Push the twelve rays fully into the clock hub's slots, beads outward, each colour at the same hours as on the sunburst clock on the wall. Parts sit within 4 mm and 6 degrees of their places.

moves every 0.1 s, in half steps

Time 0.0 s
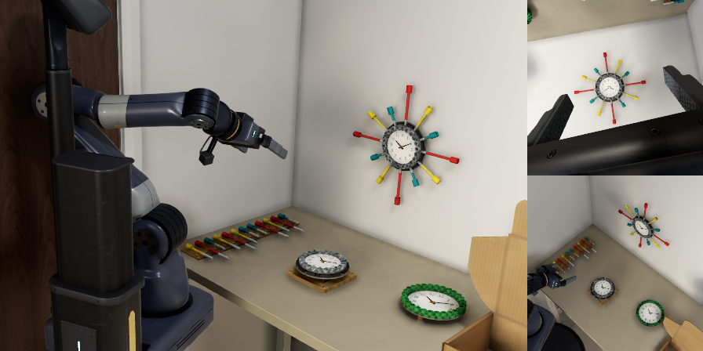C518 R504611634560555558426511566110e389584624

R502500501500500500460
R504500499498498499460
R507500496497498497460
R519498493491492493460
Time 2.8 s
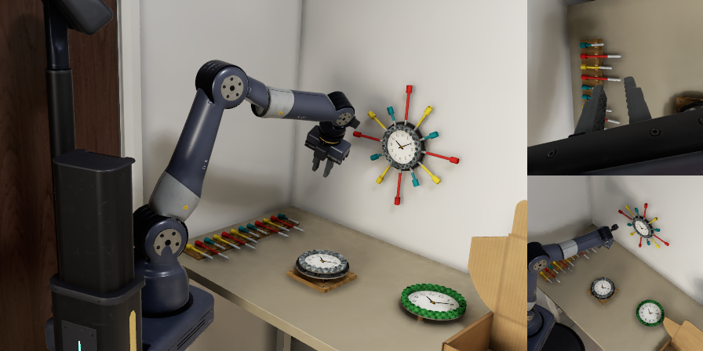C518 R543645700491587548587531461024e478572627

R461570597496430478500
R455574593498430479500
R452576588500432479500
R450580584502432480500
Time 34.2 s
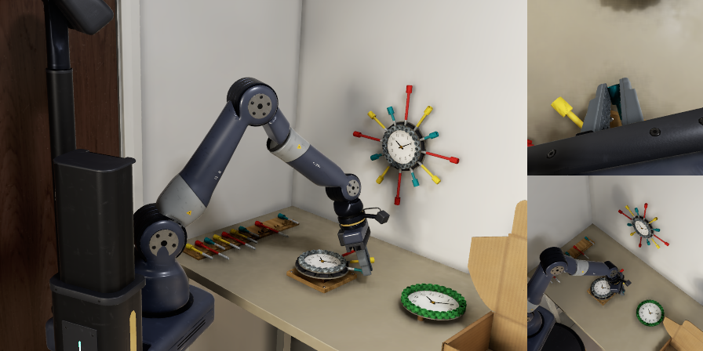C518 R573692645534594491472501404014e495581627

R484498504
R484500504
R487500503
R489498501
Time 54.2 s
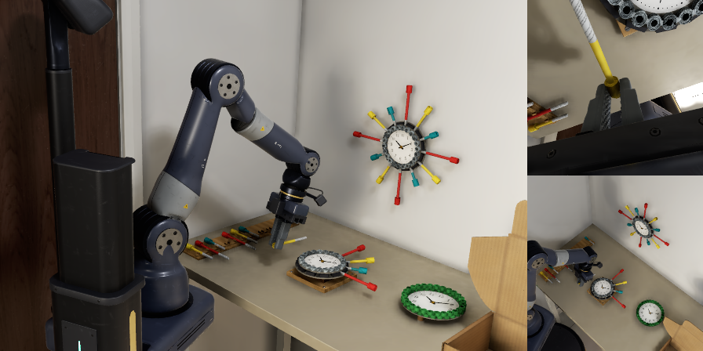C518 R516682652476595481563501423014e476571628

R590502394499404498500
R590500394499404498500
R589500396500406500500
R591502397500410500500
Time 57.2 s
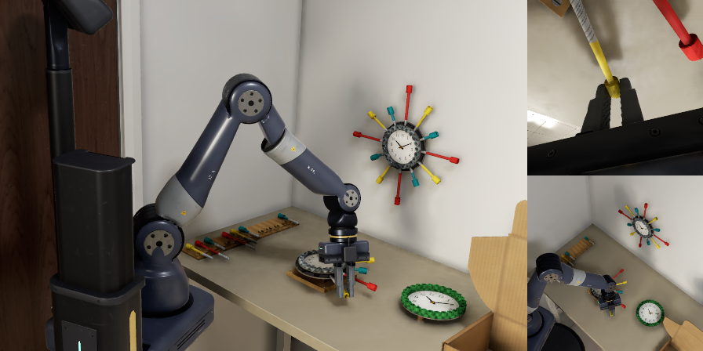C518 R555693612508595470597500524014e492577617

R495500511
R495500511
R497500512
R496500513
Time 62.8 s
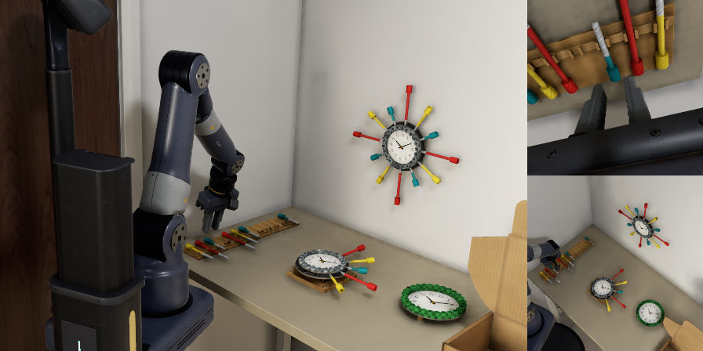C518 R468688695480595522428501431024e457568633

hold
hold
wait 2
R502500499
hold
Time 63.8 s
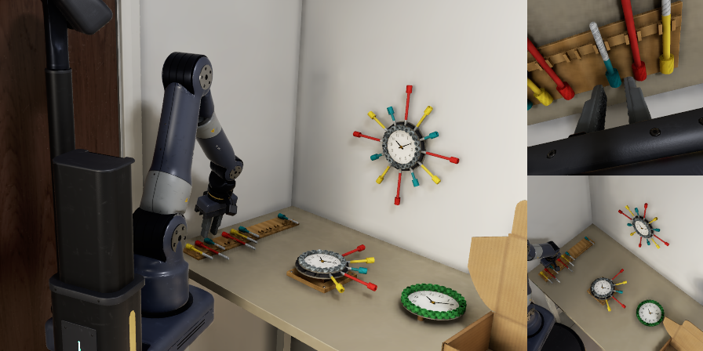C518 R468693697479595522428501430024e458569637

R494534507
R495524505
R497516503
hold
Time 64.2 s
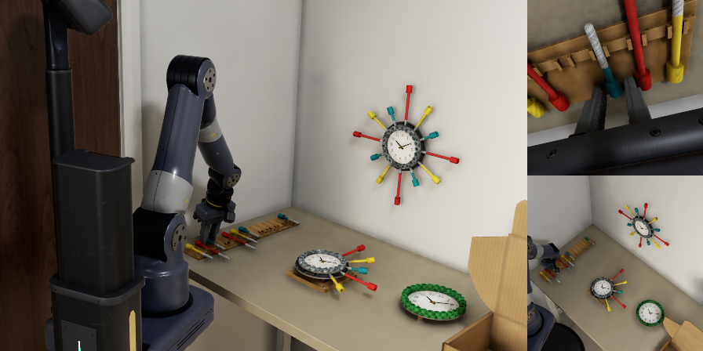C518 R467698698479595522428501431024e460571642

hold
hold
R501500498499502502485
hold
R501500498500500500500
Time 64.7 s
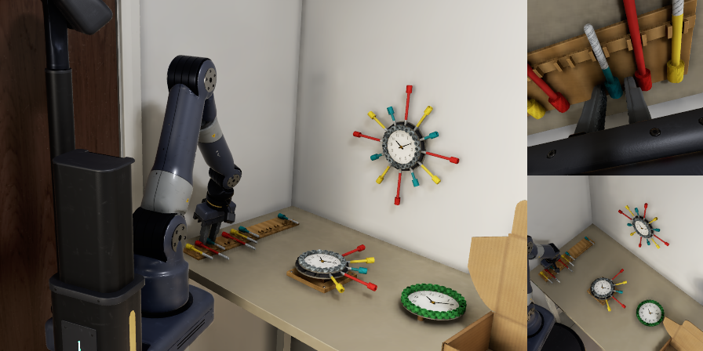C518 R467698698479595522427500431024e460572643

hold
hold
hold
hold
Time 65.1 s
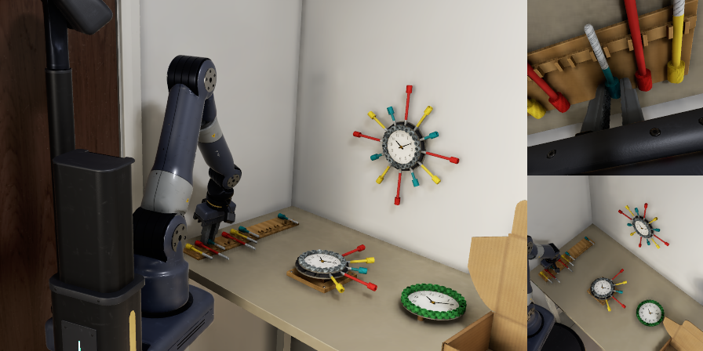C518 R467698698479595522428501431014e460572643

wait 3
R500498500
R500488500
R501476498
R504456495
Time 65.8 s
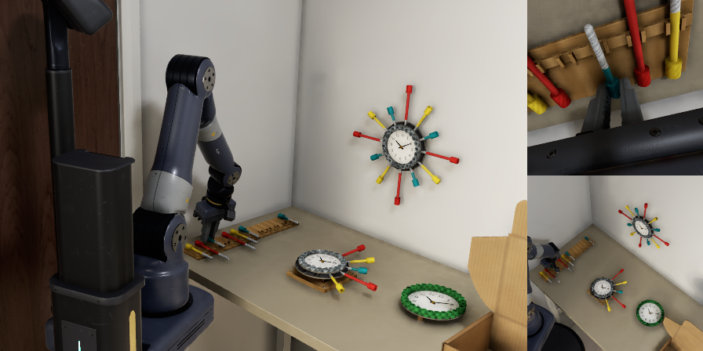C518 R467696698479595522428500431014e459571641

R507440490500496500500
R520438472500484500500
R536448454500470500500
R554468434500452500500
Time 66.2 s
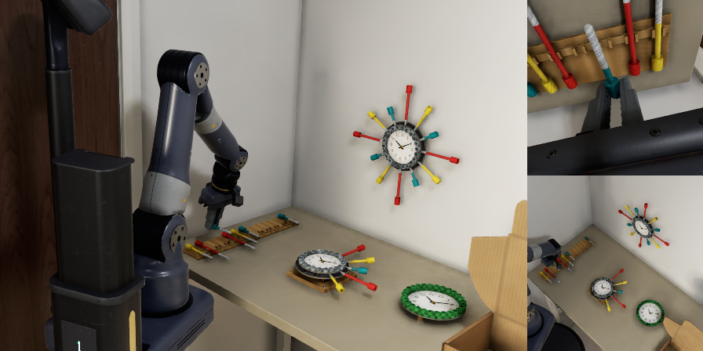C518 R471684692477595520436501423014e457566629

R567486417500436500500
R574496404499424502500
R576500399498418499500
R578502397498414499500
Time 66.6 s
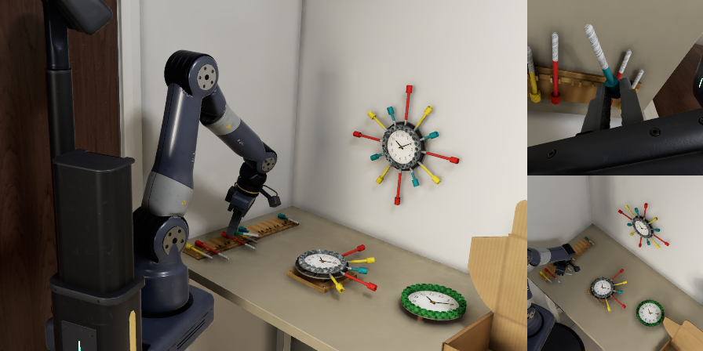C518 R486682673470595506484502401014e462567626

R581500396498412499500
R580500400498414499500
R580500398498412499500
R581502396498412499500
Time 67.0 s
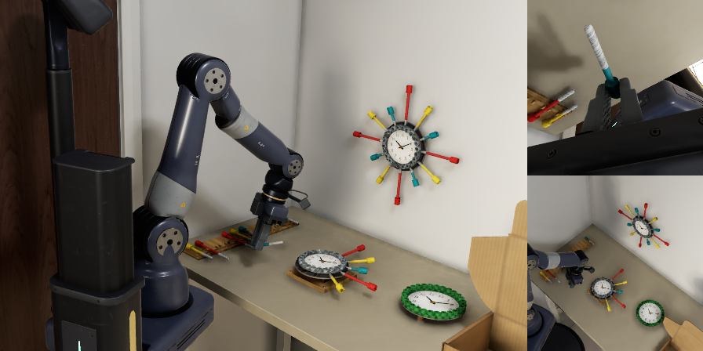C518 R503682651473595487547501412014e469568624

R580502398498414499500
R580500400499418498500
R580500400501426498500
R576504405500442500500
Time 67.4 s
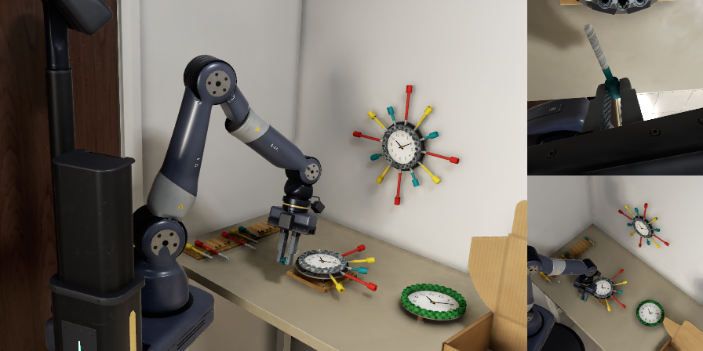C518 R521682629486596474589501454014e473568619

R569510417498460499500
R553520442499478498500
R539532465499490498500
R524536488
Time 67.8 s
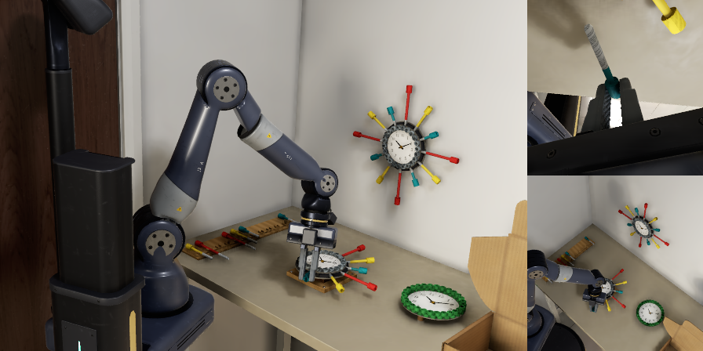C518 R533686615491595471596500472014e480570616

R513534504
R506524510
R500512506
R499504504
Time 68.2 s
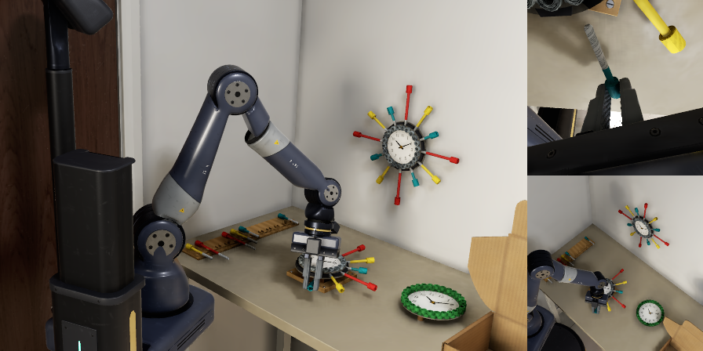C518 R534691616492595471596500472014e484573618

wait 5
R498500499
hold
hold
hold
R499500502
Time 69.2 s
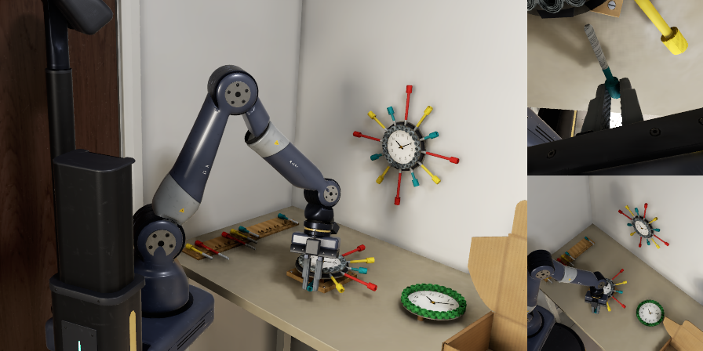C518 R534691616492595471596500472014e484573618

R500502506
R502504509
R502504509
R502506507
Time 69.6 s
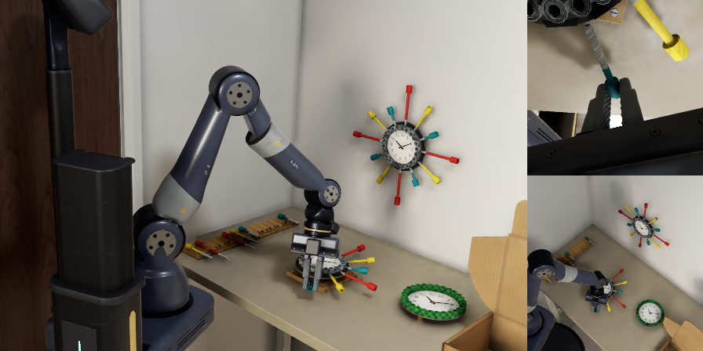C518 R535692618492595471596500472014e485573619

R504506509
R504504509
R502502509
R501502511
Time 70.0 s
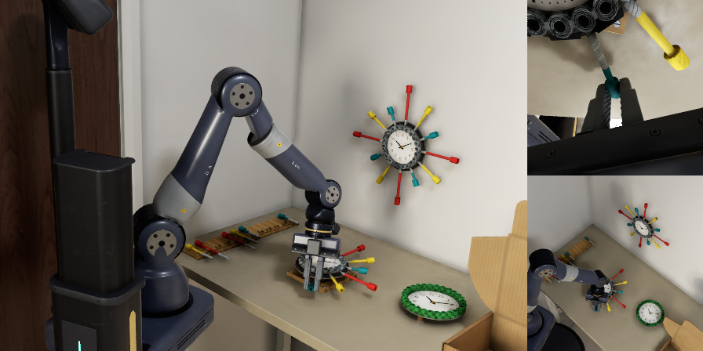C518 R535693620492595471596500472014e487574620

R503500511
R503500513
R503500513
R503498513
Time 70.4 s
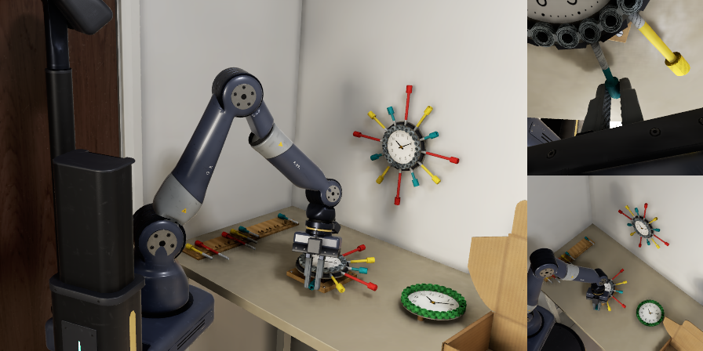C518 R536693622492595471596500472014e487575621

R503498513
R504498514
R504498514
R503498513
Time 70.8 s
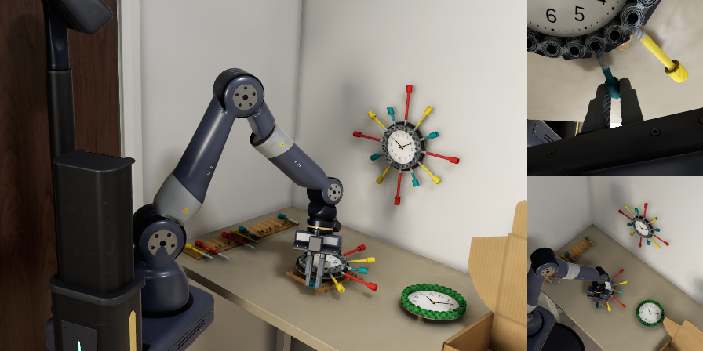C518 R537693624492595471596500472014e488575622

R503498513
R503500513
R503500511
hold
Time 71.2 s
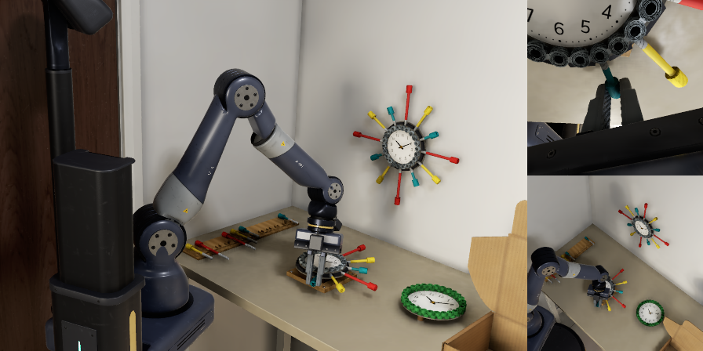C518 R537693626491595470596500472014e488576623

hold
R502498507502498501511
R503498505
R499498502
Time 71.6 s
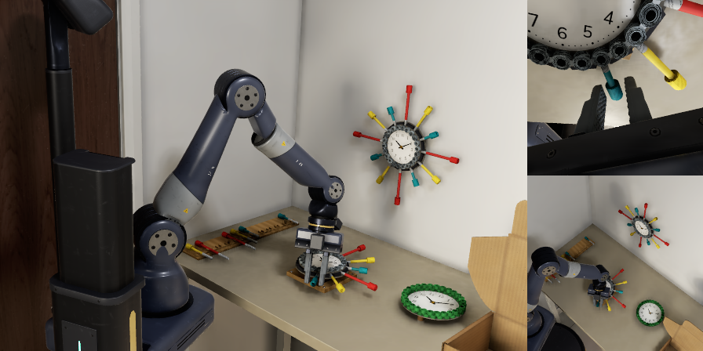C518 R537693627491595471596500473025e488576624

R497498497
R499492498
R499482498
R496466501501502498500
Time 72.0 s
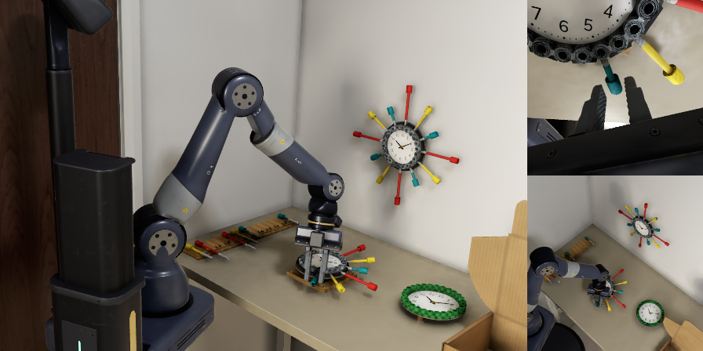C518 R537690627491595471596500472025e487575623

R490454507501506498500
R473454524503516497500
R454462539504530493500
R433476556507548491500
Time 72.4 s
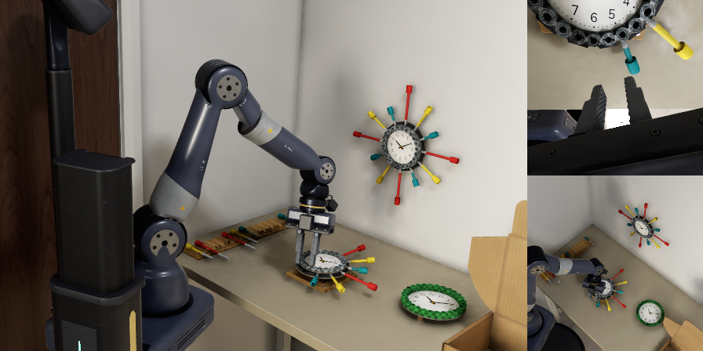C518 R530681633491596475590497457025e478570621

R414488571509566490500
R403496579511580491500
R400500584511586491500
R397500586512590495500
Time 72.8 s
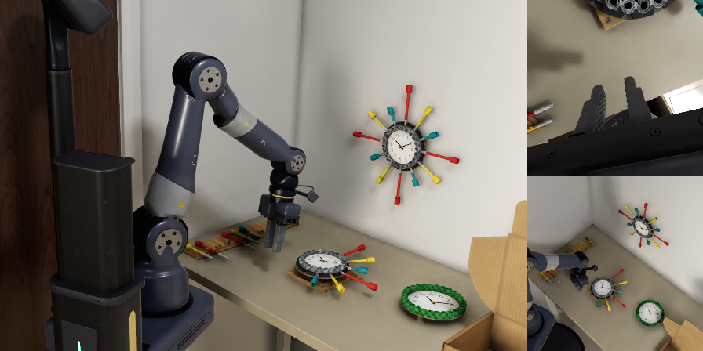C518 R509680651487599489550497413025e466567621

R397500586511590499500
R399500586510590503500
R397502587509592507500
R397506587507592510500
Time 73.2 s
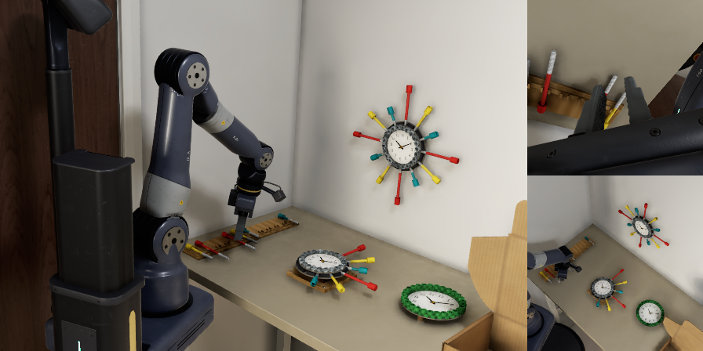C518 R487681669483598506485503401025e457565620

R399512586507588512500
R407520580506578514500
R416526572506568516500
R434526556504550514500
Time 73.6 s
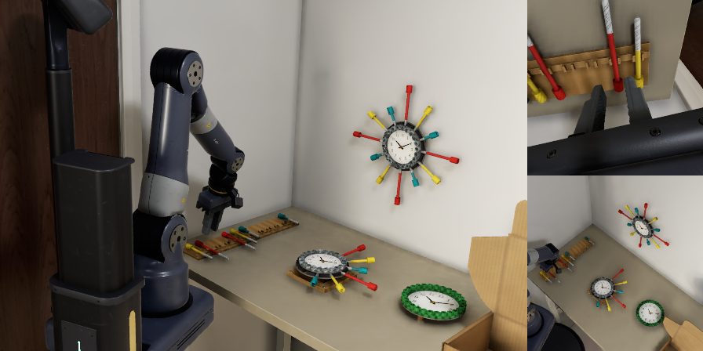C518 R467685686480596519435502424025e454565624

R454524539504532509500
R476516520
R490508507501504502500
hold
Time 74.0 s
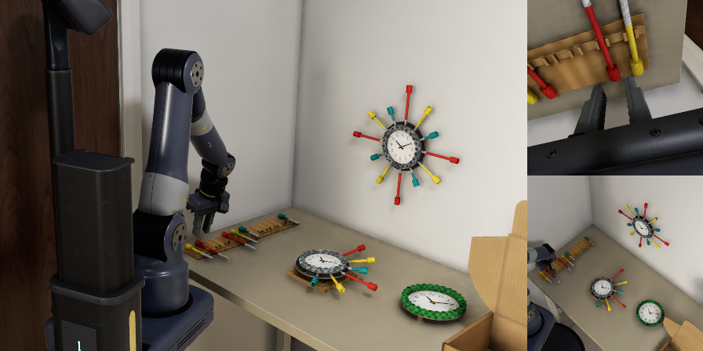C518 R462688690479595522428500431025e454566629

R500500500
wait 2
R497518503
R493536509500502500500
R493542510
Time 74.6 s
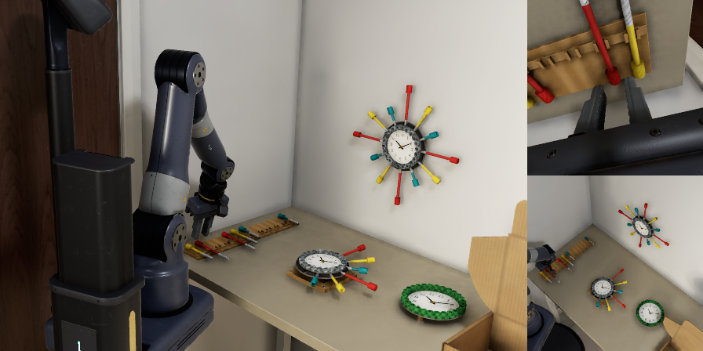C518 R462692691479595523428500431025e455567633

R494534507
R495524505
R497514503
hold
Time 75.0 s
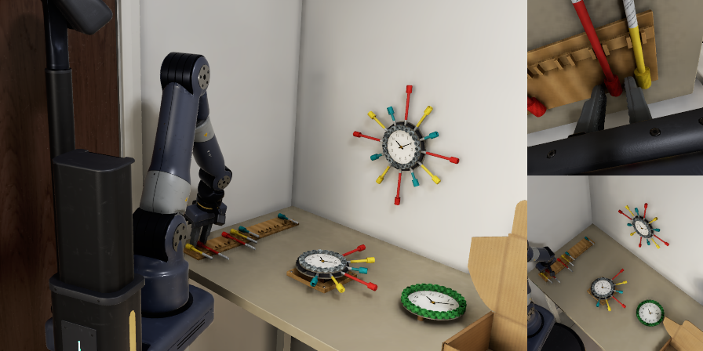C518 R460698692479595523427500431025e457569639

R501502498
R501500498
hold
R500498500500500500485
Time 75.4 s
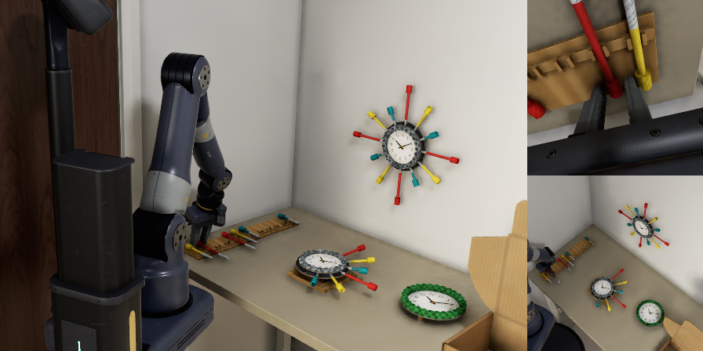C518 R460698692479595523427500431025e457570639

hold
hold
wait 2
R501500498500500500495
R501498498
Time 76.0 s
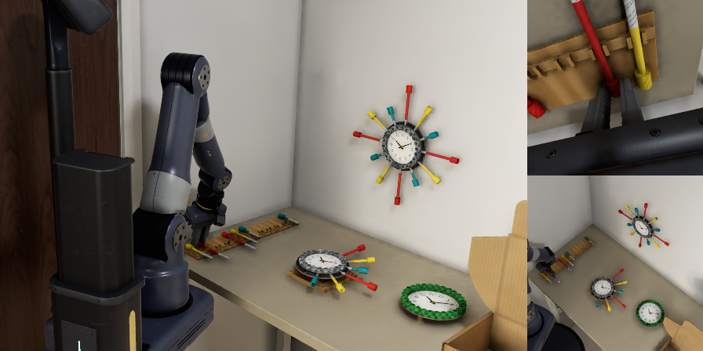C518 R460698692479595523427500431014e457570639

R501490498
R501476498
R503456497
R507440490500496500500
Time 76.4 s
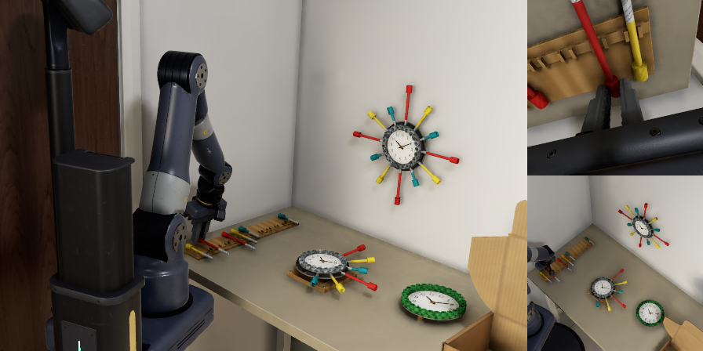C518 R461693692479595523427500431014e455568634

R516440471500486500500
R526450451500474500500
R539468428500458500500
R550486410499442502500
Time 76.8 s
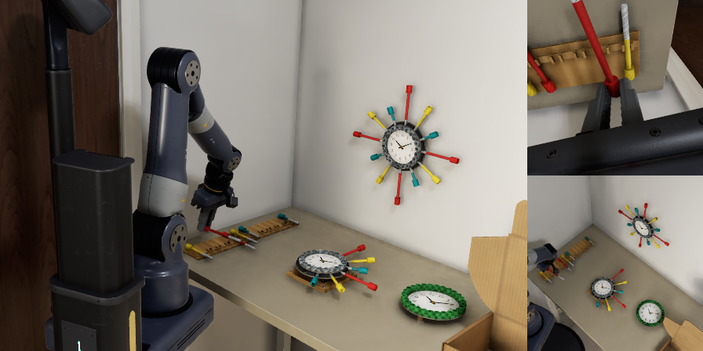C518 R466682682475595519442501418014e453564621

R557498402498432501500
R561500394498426499500
R559500392498424499500
R559500392498424499500
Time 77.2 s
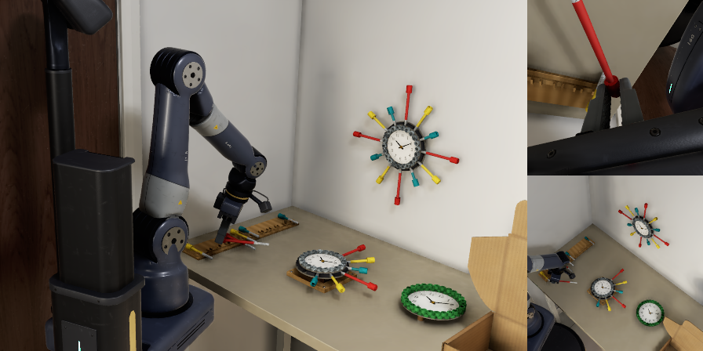C518 R479682660469595504492501400014e455564618

R561502394498422499500
R561502392498422499500
R561500392498428499500
R561502394498436499500
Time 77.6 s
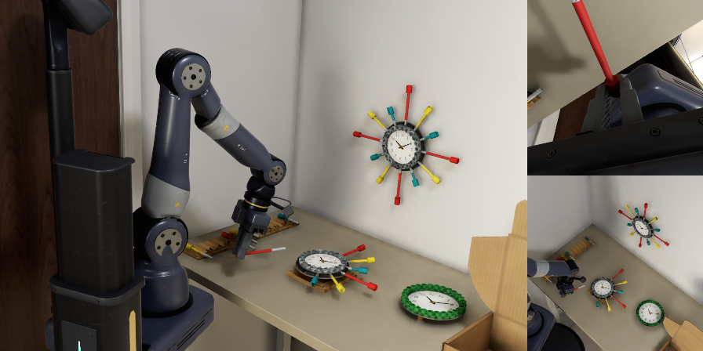C518 R492682637473595487545501411014e458564615

R559504400498448499500
R554510411498464499500
R544520433499480498500
R534530460499490498500
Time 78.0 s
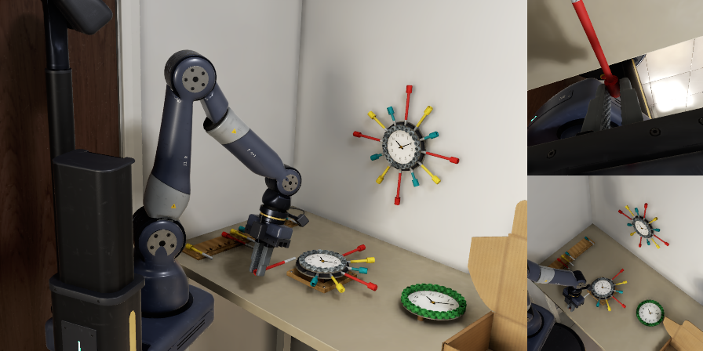C518 R503684618478595480568500427014e463565613

R525536484
R519536499
R511524505
R505512505
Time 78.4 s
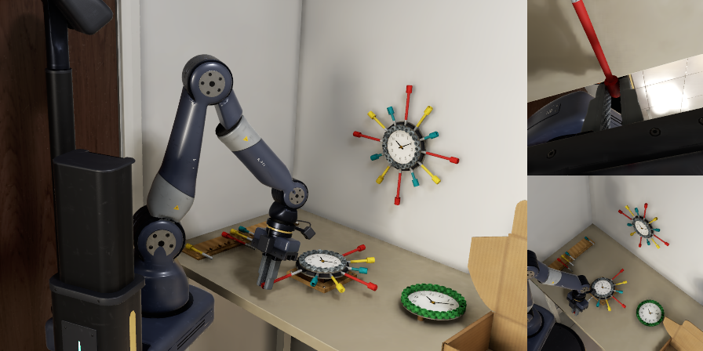C518 R507691616478595478569499428014e471567615

hold
hold
hold
R502500501
R505502504
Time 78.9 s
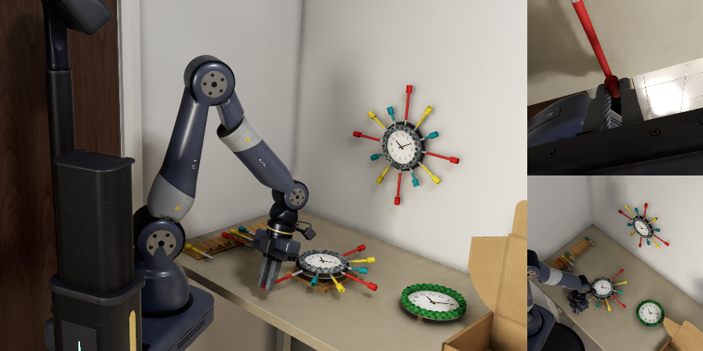C518 R507691617479595479569499428014e472567615

R507504506
R507506506
R507506506
R507506506
